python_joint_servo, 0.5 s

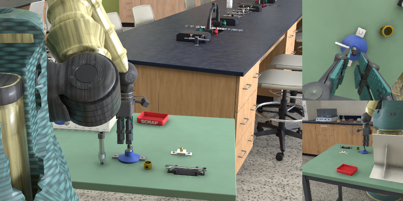R joints 132 -16 -18 122 -116 27 34, 607 -277 943, 0 1 -100, -100 10 0, 20. Torso joints 741. Camera -848 -328 1575, 95 -3 -32, -3 -100 0
arm.servo_j([2.297, -0.271, -0.312, 2.123, -2.031, 0.468, 0.588])
arm.gripper.move(0.020)
torso.move(0.741)

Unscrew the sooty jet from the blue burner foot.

arm.servo_j([2.290, -0.227, -0.282, 2.120, -2.064, 0.416, 0.592])
